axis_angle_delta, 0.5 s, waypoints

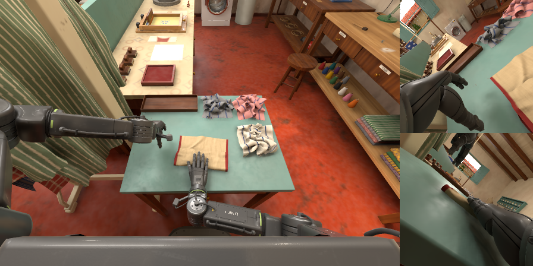R 384 19 769, 48 2 -88, 88 -6 48, 25, tips 46 87 63, 22 121 81, 4 129 85, -15 122 81, -34 104 70. L 497 163 889, 0 0 -100, -100 0 0, 75, tips 13 5 104, 20 -83 105, 5 -83 105, -8 -34 55, -18 -33 50. Base. Head 0 54. Camera 125 1 1439, 58 0 -81, 0 -100 0

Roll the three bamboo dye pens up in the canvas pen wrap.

right position: 0.0 0.0 1.9; rotation: 0.03 0.96 0.27 0.4; gripper: 2.5; thumb: -0.1 0.0 0.0; index: 0.0 0.0 0.1; middle: 0.0 -0.1 0.0; ring: 0.1 -0.4 0.4; little: 0.0 0.0 0.0
left position: 0.0 0.0 0.0; gripper: 7.5; thumb: 0.0 0.0 0.0; index: 0.0 0.0 0.0; middle: 0.0 0.0 0.0; ring: 0.0 0.0 -0.1; little: 0.0 0.0 0.0
base: 0.0 0.0 0.0
head: 0.1 0.0
